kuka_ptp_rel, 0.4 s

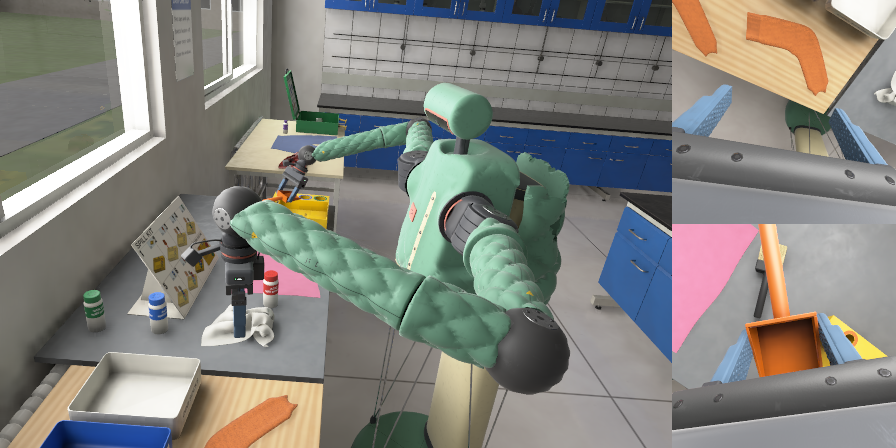R joints 83 114 -99 111 -78 46 -48, 472 -776 192, 48 16 -86, 57 -80 17, 68. L joints 109 70 -96 111 100 -99 42, 675 440 436, 0 0 -100, 0 -100 0, 110. Torso joints 761. Base. Camera 673 1207 978, -20 -89 -42, -98 19 8

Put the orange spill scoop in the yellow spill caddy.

R: PTP_REL {A1 4.05, A2 1.38, A3 -2.96, A4 -0.51, A5 -5.17, A6 -5.96, A7 -27.59}
R: GRIP(58.3)
L: PTP_REL {A1 -0.13, A2 0.01, A3 -0.08, A4 0.01, A5 -0.11, A6 0.16, A7 -0.02}
SET_torso({t1 1.9})
